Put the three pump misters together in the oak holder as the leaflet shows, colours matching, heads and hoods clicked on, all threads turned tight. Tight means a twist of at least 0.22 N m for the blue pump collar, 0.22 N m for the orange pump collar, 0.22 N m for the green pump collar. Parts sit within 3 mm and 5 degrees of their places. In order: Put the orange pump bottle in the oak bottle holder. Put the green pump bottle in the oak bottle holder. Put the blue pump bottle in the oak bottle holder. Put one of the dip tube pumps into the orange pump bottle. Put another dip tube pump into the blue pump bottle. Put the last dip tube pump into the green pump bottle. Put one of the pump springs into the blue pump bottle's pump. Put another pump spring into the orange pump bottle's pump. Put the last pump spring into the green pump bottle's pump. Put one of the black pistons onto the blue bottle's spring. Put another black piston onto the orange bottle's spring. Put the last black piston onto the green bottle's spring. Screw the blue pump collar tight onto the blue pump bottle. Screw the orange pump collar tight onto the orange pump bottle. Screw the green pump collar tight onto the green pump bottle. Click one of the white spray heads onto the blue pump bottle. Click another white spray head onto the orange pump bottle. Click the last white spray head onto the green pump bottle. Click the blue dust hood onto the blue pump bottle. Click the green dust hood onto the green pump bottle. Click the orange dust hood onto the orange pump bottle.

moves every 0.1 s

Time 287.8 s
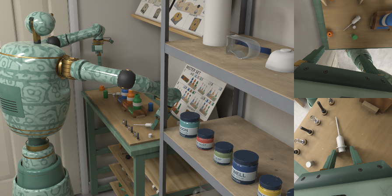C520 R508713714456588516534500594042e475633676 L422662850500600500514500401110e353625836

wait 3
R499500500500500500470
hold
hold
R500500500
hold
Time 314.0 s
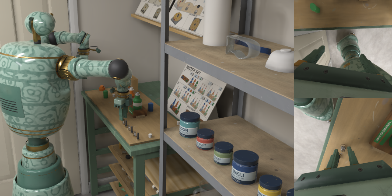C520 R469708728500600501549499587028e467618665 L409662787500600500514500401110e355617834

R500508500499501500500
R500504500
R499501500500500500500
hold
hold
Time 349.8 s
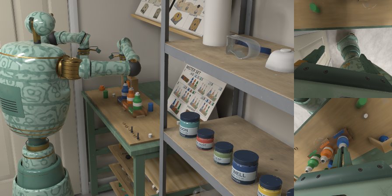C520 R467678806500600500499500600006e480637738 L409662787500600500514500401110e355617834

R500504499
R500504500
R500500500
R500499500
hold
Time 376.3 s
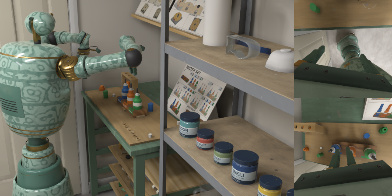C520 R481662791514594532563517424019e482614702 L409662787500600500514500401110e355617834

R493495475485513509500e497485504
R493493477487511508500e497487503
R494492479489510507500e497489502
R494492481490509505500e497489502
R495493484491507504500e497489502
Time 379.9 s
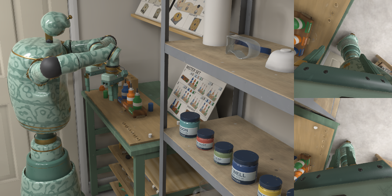C520 R459656664500600500443500418019e400604622 L435662727500600500424500436110e445617798

B506505452
B505504459
B504503466
B503503474
B502502483
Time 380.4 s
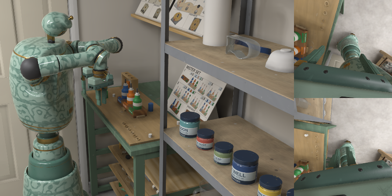C520 R448656651500600500432500427019e383604619 L433662717500600500415500448110e454617785

B501501492
hold
hold
hold
L503500509501497500460
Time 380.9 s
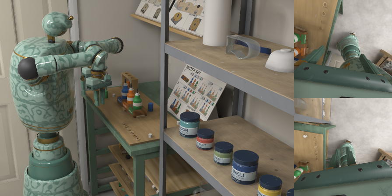C520 R447656650500600500431500428019e382604619 L433662716500600500414500448110e454617784

L508501520501494501460
L513502530501492502460
L516503537502490502474
L518503543503488502500e507501543
L520503548504486502500e505503548
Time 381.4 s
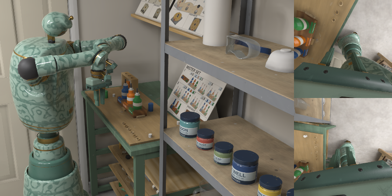C520 R447656650500600500431500428019e382604619 L441664736497600503426499433054e458616802

L521504550504485503500
L521504550504485503500
L522504550503485503500
L522503550503486503500
L521504550503486504500e488505547
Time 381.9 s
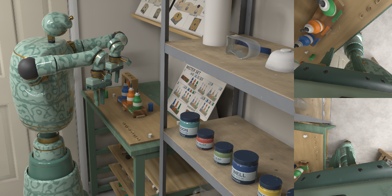C520 R447656650500600500431500428019e382604619 L453666763490599506447500415054e456617830

L521504549503485504500e486506543
L522504549503485503500e484506540
L522503549502486503500
L521503549502486504500
L522504549502485504500
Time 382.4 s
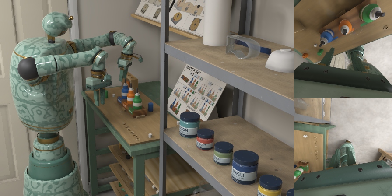C520 R447656650500600500431500428019e382604619 L465669791480598505473499404054e446620852

L522504549502485503500
L522504549501486503500
L522503548501486504500
L522504549501486504500
L523504549501485503500
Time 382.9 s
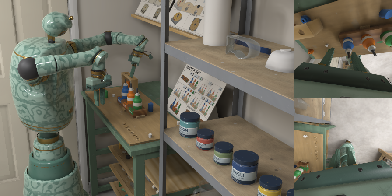C520 R447656650500600500431500428019e382604619 L477671818472596499501499400054e437622864

L522504548501485503500
L522504548501486503500
L523504549500486503500
L522505549500486503500
L520509548500486503500
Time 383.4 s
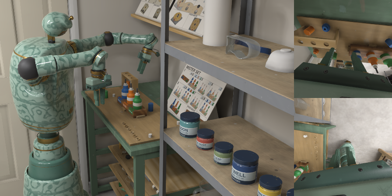C520 R447656650500600500431500428019e382604619 L488674845467594489528499404054e435624866

L515518545500488502500
L509528541500492502500
L500538534501495501500
L494543527
L492540521
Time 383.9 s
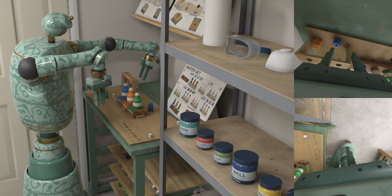C520 R447656650500600500431500428019e382604619 L489692863465592485539500408054e437632864

L492533516
L494523510
L497514506
L498506503
hold
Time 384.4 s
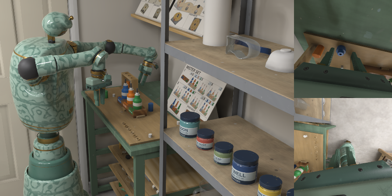C520 R447656650500600500431500428019e382604619 L487702868465593485539500408054e436637865

hold
hold
hold
L495500499
L489501497
L485508496
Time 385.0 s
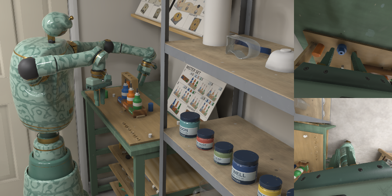C520 R447656650500600500431500428019e382604619 L484702867466593486539500408054e433637868

L485515496
L488519496
L491518496
L494513498
L496508499
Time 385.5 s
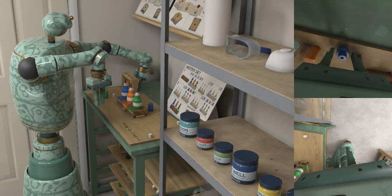C520 R447656650500600500431500428019e382604619 L479711865465593486539500408054e429640871

hold
L499501500
L499500500500500499478
hold
hold
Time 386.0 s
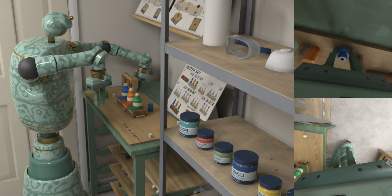C520 R447656650500600500431500428019e382604619 L479712865466593486539500408038e428640871

hold
L500500500499500500492
hold
L500499500
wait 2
L504494502
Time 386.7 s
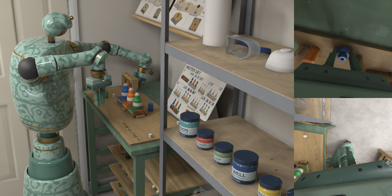C520 R447656650500600500431500428019e382604619 L479712865466593485539499408038e428640871

L509487504501500501500
L514479506
L517471507
L514462506
L508455503
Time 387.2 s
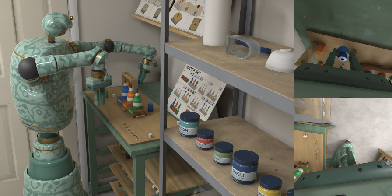C520 R447656650500600500431500428019e382604619 L487696868465593485539500408038e434636867

L505451500
L506454495
L517479482
L528506470
L531522463
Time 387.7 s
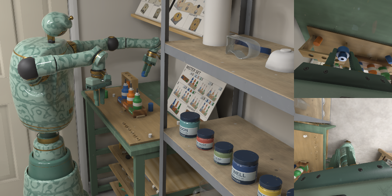C520 R447656650500600500431500428019e382604619 L496685859465592485539500408038e442630859

L526526461
L511528459
L497529458
L483528460
L473526463
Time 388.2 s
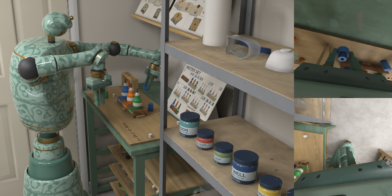C520 R447656650500600500431500428019e382604619 L497700837465593487539501408038e446637853

L473523469
L478521477
L487518486
L494513493
L497506498
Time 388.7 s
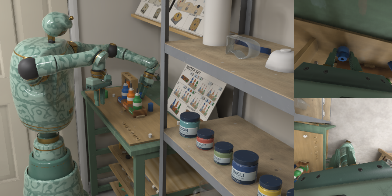C520 R447656650500600500431500428019e382604619 L489710828465593486539501408038e441641858

hold
L499500500
hold
hold
L499502500
L499503500
